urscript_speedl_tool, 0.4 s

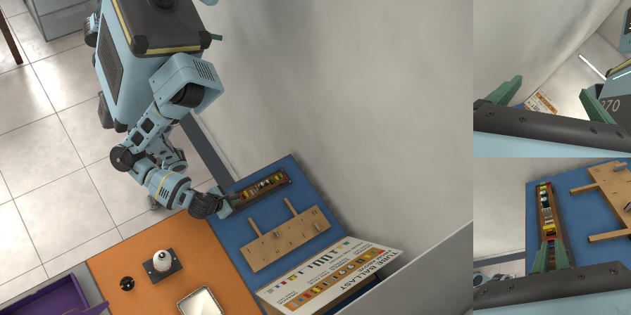R 202 1613 651, 65 64 40, 53 0 -85, 12. L 74 1434 1255, 70 -49 -52, -71 -54 -45, 110. Base. Camera 2464, 11 88 45, 99 -13 0

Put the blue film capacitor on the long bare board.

speedl(in_tool([-0.010, -0.001, 0.009, 0.00, 0.00, 0.00]), a=5) # right
rq_move(255) # right
speedl(in_tool([0.000, 0.000, 0.000, 0.00, 0.00, 0.00]), a=5) # left
rq_move(0) # left
set_base([0.000, 0.000, 0.000])
